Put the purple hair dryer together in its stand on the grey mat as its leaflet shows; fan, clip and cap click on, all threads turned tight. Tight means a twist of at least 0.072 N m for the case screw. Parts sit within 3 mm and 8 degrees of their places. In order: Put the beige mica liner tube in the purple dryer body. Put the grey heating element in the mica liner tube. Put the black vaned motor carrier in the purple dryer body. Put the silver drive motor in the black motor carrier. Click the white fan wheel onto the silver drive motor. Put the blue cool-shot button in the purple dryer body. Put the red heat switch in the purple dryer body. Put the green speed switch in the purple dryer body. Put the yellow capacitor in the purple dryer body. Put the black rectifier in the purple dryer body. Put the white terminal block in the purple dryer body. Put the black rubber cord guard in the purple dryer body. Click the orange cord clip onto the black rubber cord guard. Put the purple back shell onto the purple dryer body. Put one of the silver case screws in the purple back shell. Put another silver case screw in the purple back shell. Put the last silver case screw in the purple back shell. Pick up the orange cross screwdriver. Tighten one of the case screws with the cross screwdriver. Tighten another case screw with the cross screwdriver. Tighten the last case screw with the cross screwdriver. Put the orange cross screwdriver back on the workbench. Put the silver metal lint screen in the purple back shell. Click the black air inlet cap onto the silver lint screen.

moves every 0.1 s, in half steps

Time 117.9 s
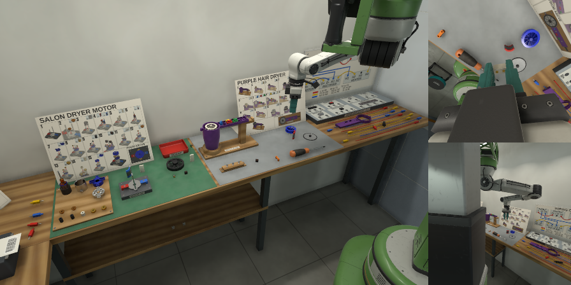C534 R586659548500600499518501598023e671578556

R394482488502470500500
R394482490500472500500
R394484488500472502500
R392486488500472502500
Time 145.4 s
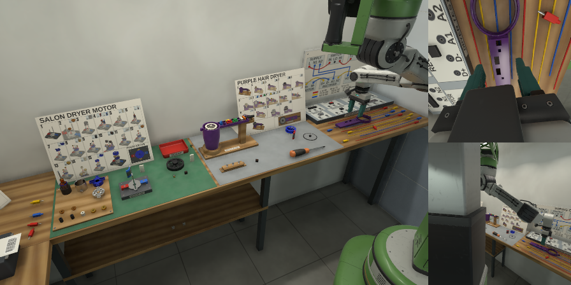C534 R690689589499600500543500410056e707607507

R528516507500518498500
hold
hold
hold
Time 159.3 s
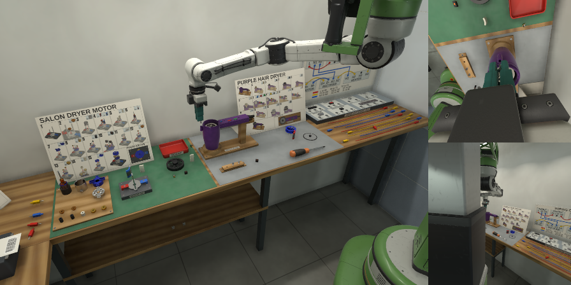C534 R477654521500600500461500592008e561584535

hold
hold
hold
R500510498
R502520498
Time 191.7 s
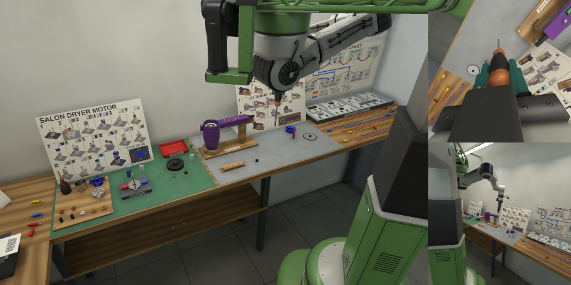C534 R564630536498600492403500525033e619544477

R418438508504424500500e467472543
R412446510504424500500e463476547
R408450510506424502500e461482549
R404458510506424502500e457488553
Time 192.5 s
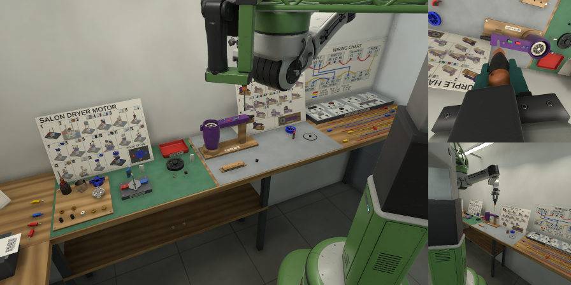C534 R525613540501600500433500426033e601539499

R450508505502458502500
R476508502500478502500
hold
R500500500
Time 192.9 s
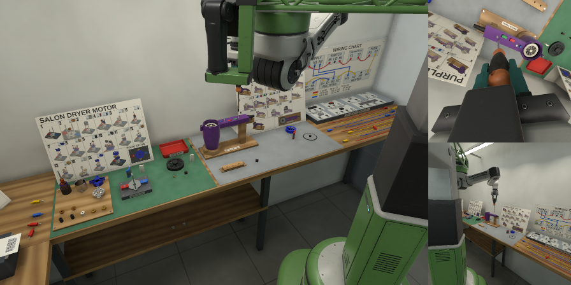C534 R521615540500600500444500417033e597541503

hold
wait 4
R502498498
hold
hold
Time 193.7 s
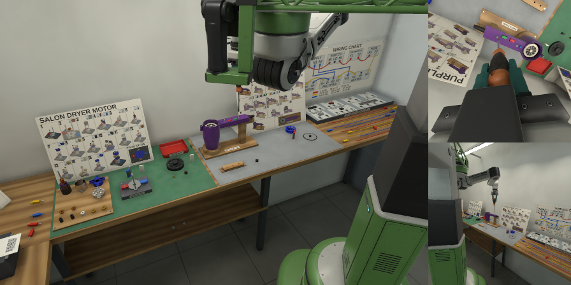C534 R521615540500600500444500417033e598541503

R500500500
hold
R502510502500510500500
R504528506500524500500
R504534506500526500500
R502524504502516500500
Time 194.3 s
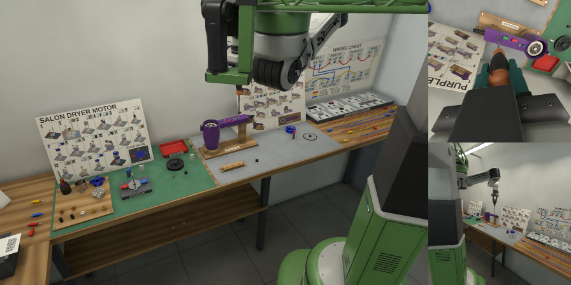C534 R522619541500600500434500425033e598544504

R500514500
R500510500
R500508500500524500500e496496502
R504506502500568498500e494486500
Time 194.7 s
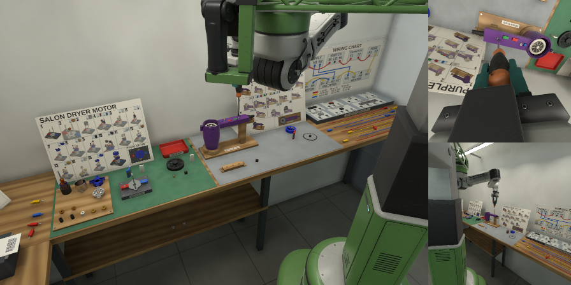C534 R521621541499600500428500431033e598545504

R506506504500602498500
R508506502500614498500e496486498
R508506502500616498500e496482498
R508506500500616498500e496482498
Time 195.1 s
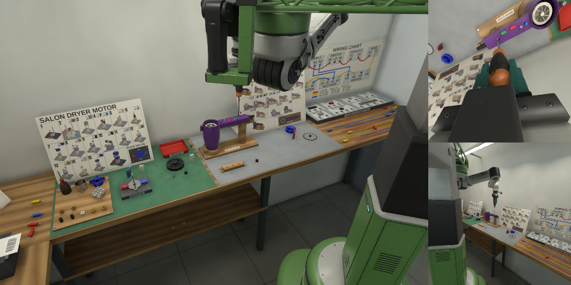C534 R522621542500600500400500501033e597541503

R508506498498616498500e496484498
R508506498500616500500e494482496
R506506496500616500500e502496496
R504504494498616498500e510518500
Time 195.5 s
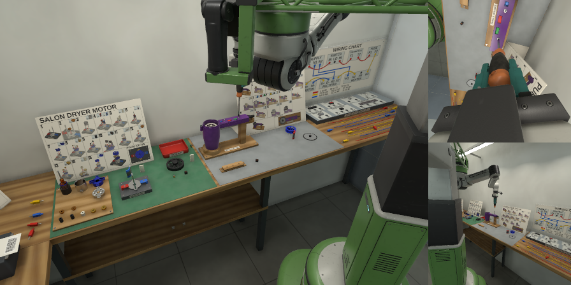C534 R524622541500600500434500575033e597538502

R504504494498616500500
R504504494500616500500
R502504494500614500500e496484496
R500504494500614500500e498494498
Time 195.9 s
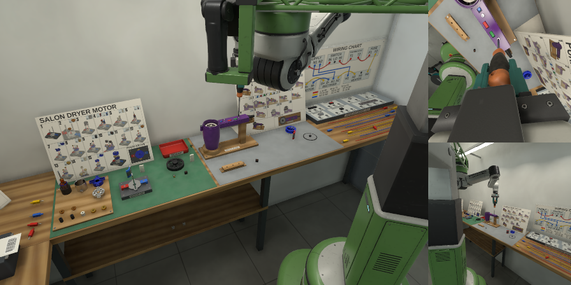C534 R524622540500600500511500599033e598539502

R498504494500616500500e508514500
R498504494500616500500
R498504494500616502500
R496504496500616502500e496486498
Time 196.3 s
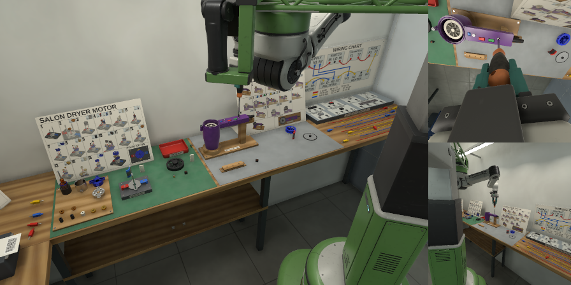C534 R524622539500600500581500559033e598540502

R494504498500616500500e498498502
R494504498500616500500e502520506
R494504500502616500500
R496504500502614500500
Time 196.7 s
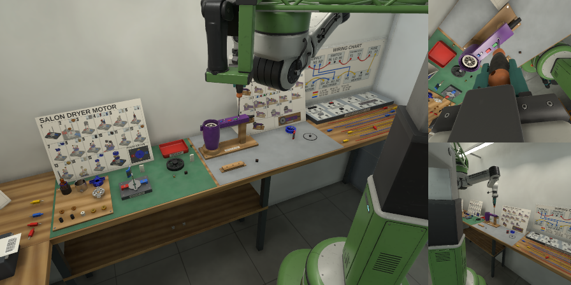C534 R523622538500600500598500479033e598540503

R496504502502614500500e492486500
R496504504502616500500
R496504506502616500500e488482502
R498504506502616500500
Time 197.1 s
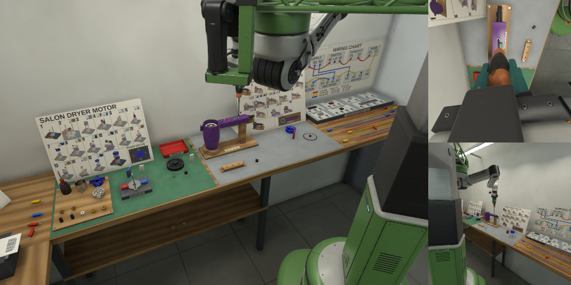C534 R521622539500600500550500414033e596537503

R500504506502590500500
R500504504502546498500
R500504502502514498500
R502504500
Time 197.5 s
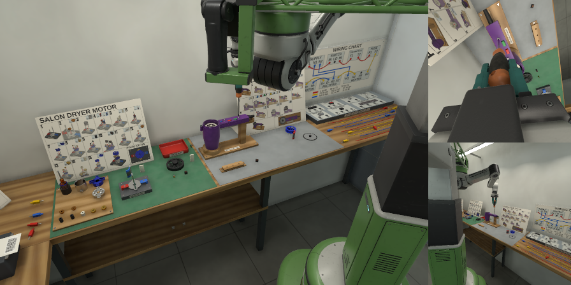C534 R521622540500600500511500401033e595536503

hold
hold
R500498502
R500492500500492500500
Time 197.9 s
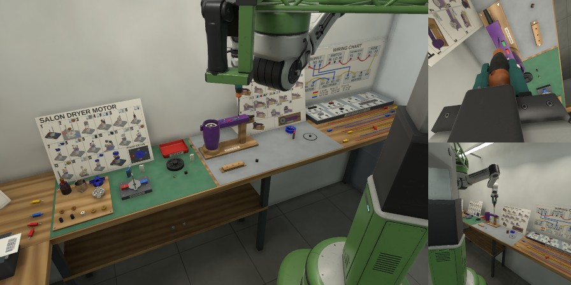C534 R521622540500600500512500401033e595536503

R502492498500452500500e502498498
R504494496500406500500e506506498
R504498496500384500500
R504500496500380500500
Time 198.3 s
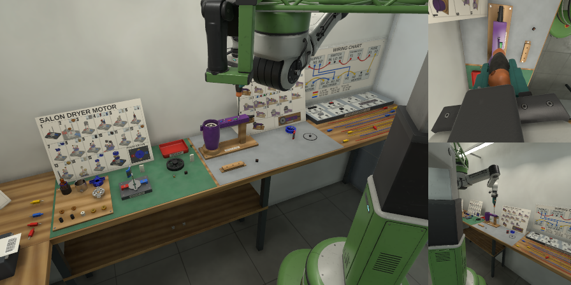C534 R522621539500600500570500429033e596538503

R506500498500380500500e510518498
R506500498500380500500
R506498500500380500500
R506498500500380500500e508516500
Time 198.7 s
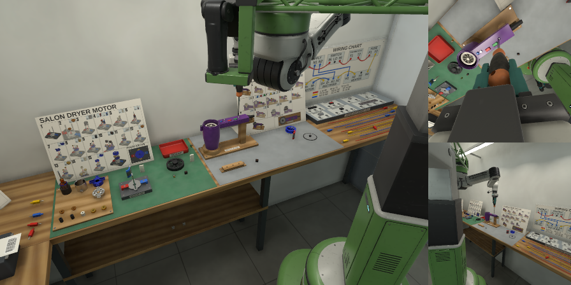C534 R523621539499600500600501509033e599542502

R506500502500380500500
R504500504500380500500e506514500
R504500506500380500500
R502498506502380498500e504516502
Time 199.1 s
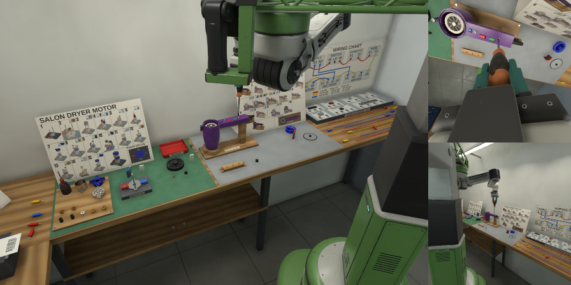C534 R524621539500600499557501582033e600546502

R502498506502378500500
R500500504500378500500e500514504
R500500506500380500500
R498500506500380500500e496514506
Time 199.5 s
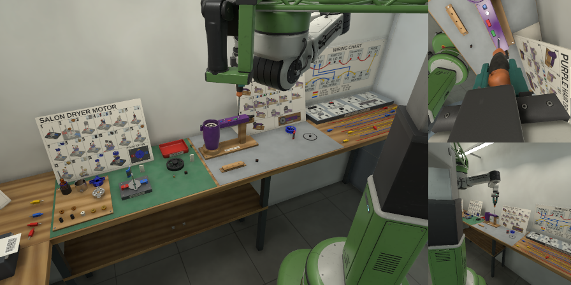C534 R524621541500600500473500596033e601549503

R496500504500380500500
R494498504500380500500e496512506
R494498504502378500500
R494500502500378500500e498510504
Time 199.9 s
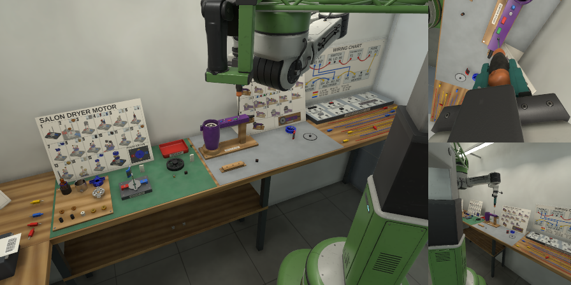C534 R523621542500600500409500540033e600553504

R494500498500380500500
R496500498500388500500e496508504
R498504498500428500500
R498508500500480500500
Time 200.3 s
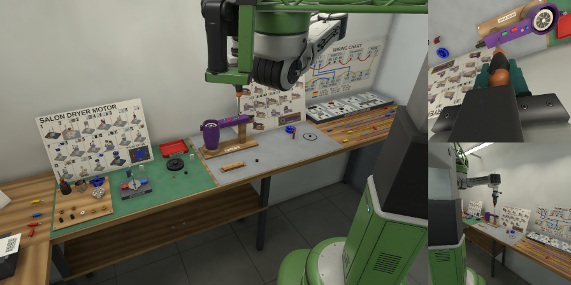C534 R522621541500600500402500478033e600554505

R502508500500544500500
R506506500500594500500e500492498
R506504500500616500500
R506504498498622500500
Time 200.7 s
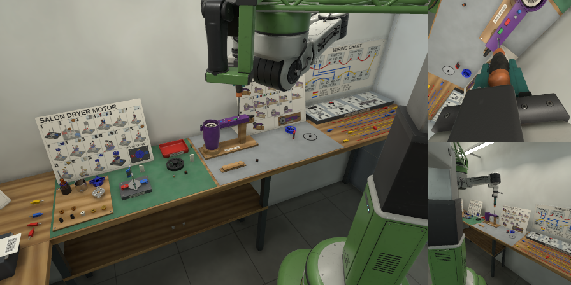C534 R523622542500600500409500541033e600554504

R506504496498622500500e502488496
R506504494500622502500
R504504494500622500500
R502504494498624500500e500490498
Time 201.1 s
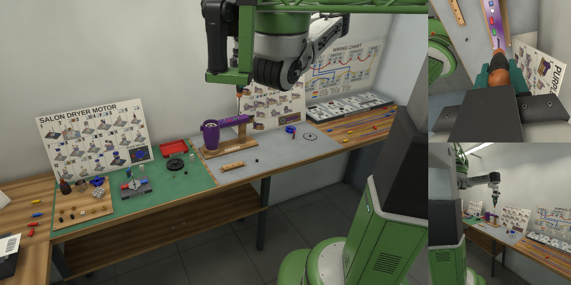C534 R524622541501600500474500596033e601552503

R500504494498624502500
R500504492500622502500e500486496
R498504492500622502500e500486496
R496504494500622502500e498488498
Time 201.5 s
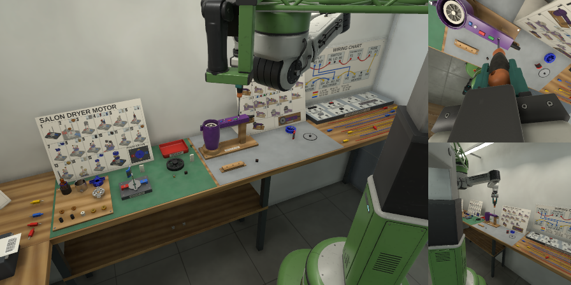C534 R524622539501600500558500582033e600548503

R496504494500622502500
R494504496500622502500e496490500
R494504496500622502500
R492504498500624502500
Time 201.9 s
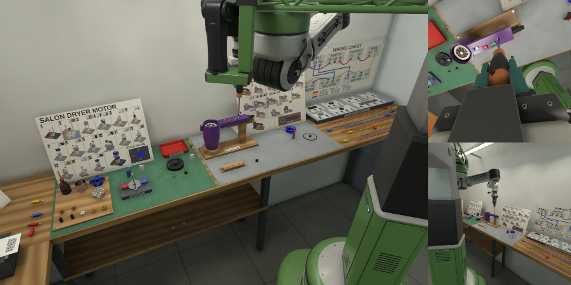C534 R523622539500600499600500508033e599545503

R492504498502624502500e494484500
R494504500502622502500e492482500
R494504502502622502500
R494504504500622500500e490488504
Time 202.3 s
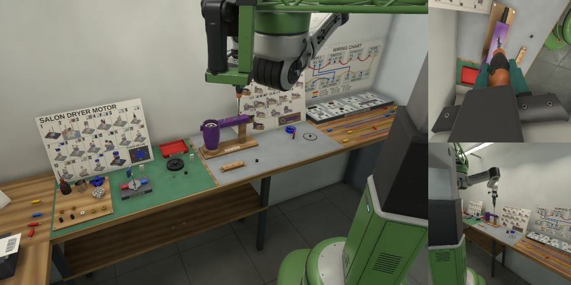C534 R522622539500600500570500428033e598542503

R496504506500622500500
R496504506502614500500
R498504504502574500500e496490500
R500504502502530500500
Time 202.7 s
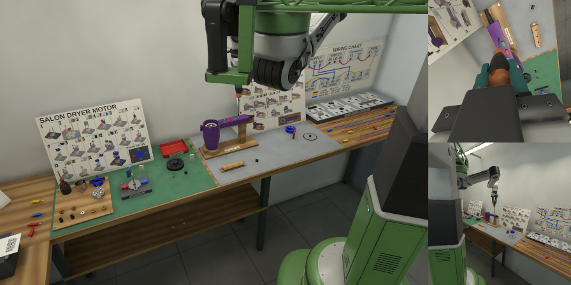C534 R521622540500600500513500401033e596540504

hold
hold
R500498500
R500492500500494500500
R502492498500452500500
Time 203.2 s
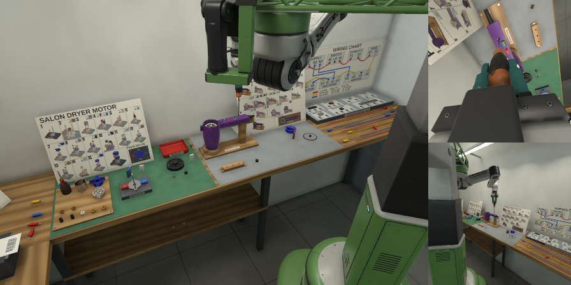C534 R521621540500600500517500401033e596539504

R504494496500408500500e508512498
R504498494500384500500
R504498496500380500500e510516498
R506500498500380500500
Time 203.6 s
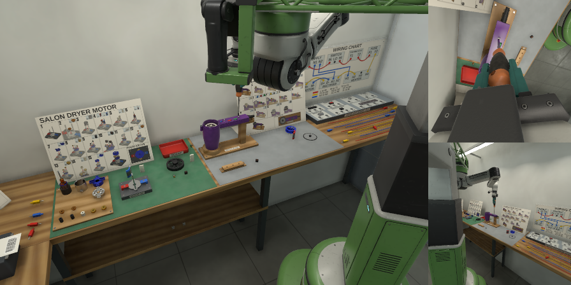C534 R522621539500600500584500446033e598542503

R506500500500380500500e508514498
R506500500500380500500
R506500500500380500500e508514498
R506500502500378500500
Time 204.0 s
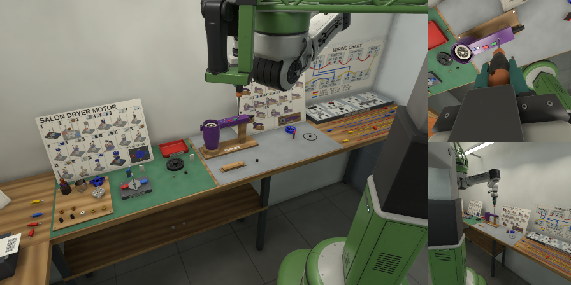C534 R523621539500600500595500530033e600546503

R504498504500378500500e504514500
R504500504500380498500
R504500504500380498500e502512502
R502498506500380500500
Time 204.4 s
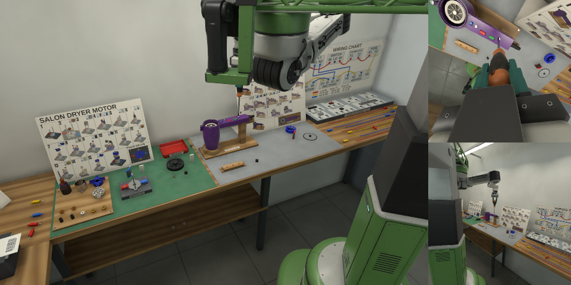C534 R524621540500600500538500593033e601549503

R500498508500380500500e502512502
R498500506500378500500e498510504
R496500504500378500500
R496500504500380500500
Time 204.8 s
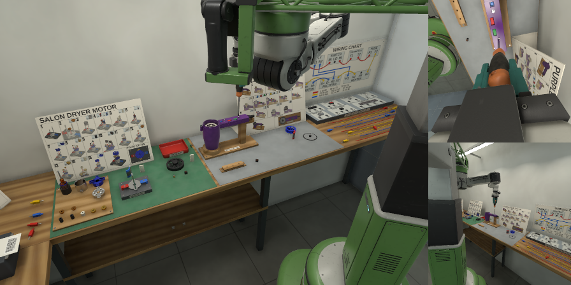C534 R524621541500600500453501588033e600552504

R496500504500380500500e498512504
R496498504500380500500
R496498502500380500500e496506504
R494500500500380500500
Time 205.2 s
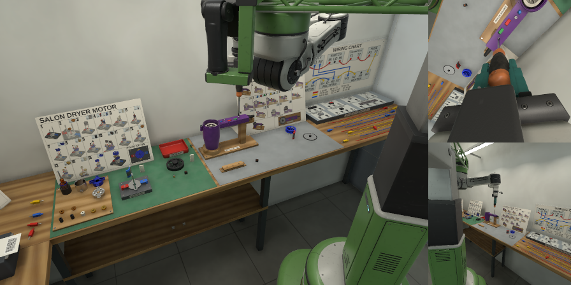C534 R523621542501600500402501520033e600555505

R494500498500386502500
R496504498500428502500e498508502
R500508500500480500500
R502508500500544500500
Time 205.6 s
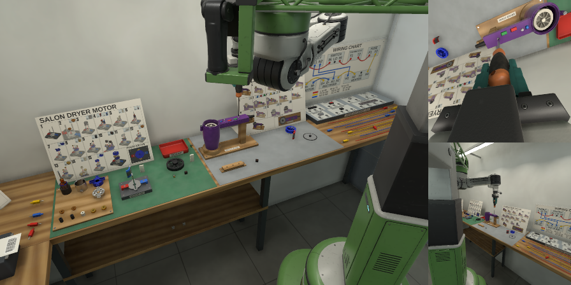C534 R522622542500600500401500483033e600556505

R504506500500592500500
R506504500500616500500e504492496
R506504498498622500500
R506504496500624500500e502488496
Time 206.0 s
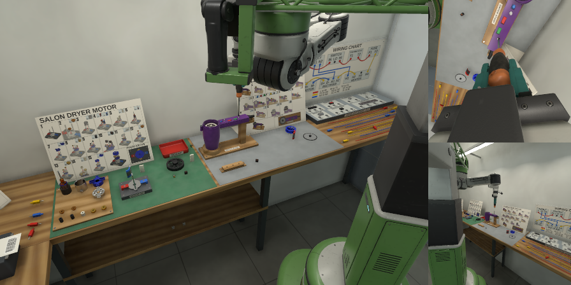C534 R523622542501600500420500560033e600555504

R504504494500622500500
R504504494500622502500e506494494
R502504494500622502500
R500504494500624502500e502490496
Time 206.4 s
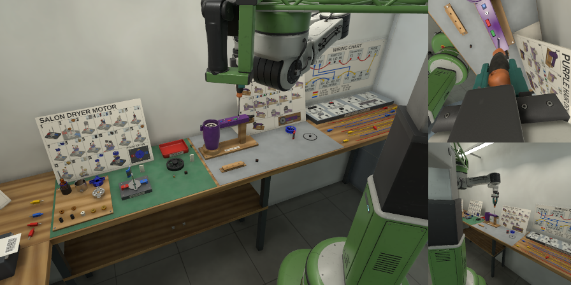C534 R524622540501600500495500600033e601553504

R500504494500622502500
R498504494500622502500e502490496
R496504494500622502500
R494504494500624502500e496488500
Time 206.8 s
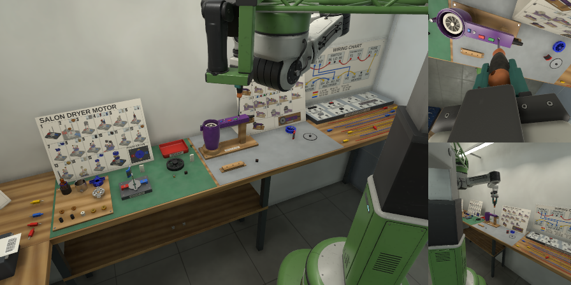C534 R524622539501600499574500567033e601551503

R494504496502622502500
R494504496502622502500
R494504498500622502500e496490500
R494504500500624502500
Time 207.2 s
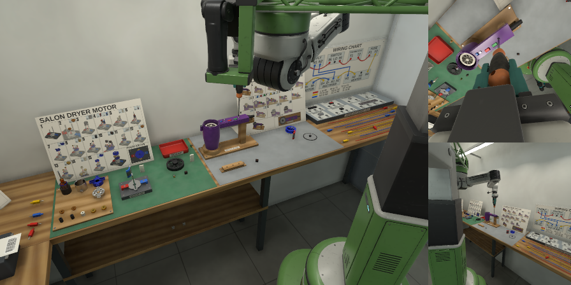C534 R523622539500600499599500486033e600548503

R494504502502624502500
R494504502502622500500e490486504
R494504504502622500500
R496504506502622500500
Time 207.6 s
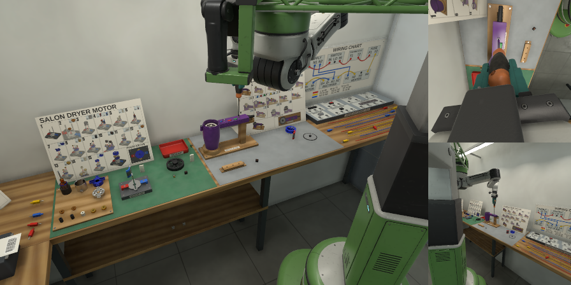C534 R521622539500600500552500415033e598545504

R498504506502614500500e492488502
R498504504502574500500
R500504502502530500500
R500504500
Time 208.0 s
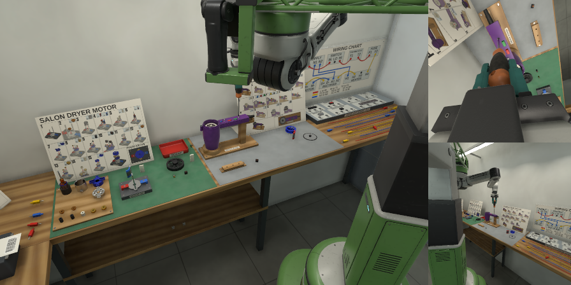C534 R521622540500600500512500401033e597543504

hold
hold
R500498500
R502492500500494500500
R502492498500452500500
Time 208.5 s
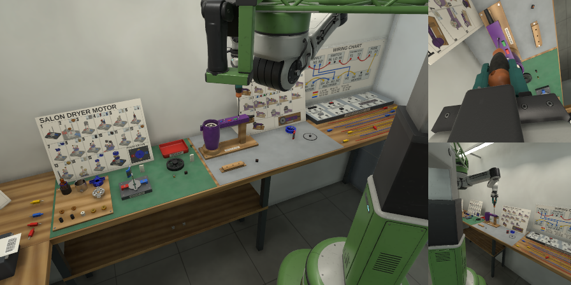C534 R521621540500600500517500401033e597543504

R502494496500408500500e508510498
R504498496500384500500
R506500496500380500500e506514498
R506500498500380500500
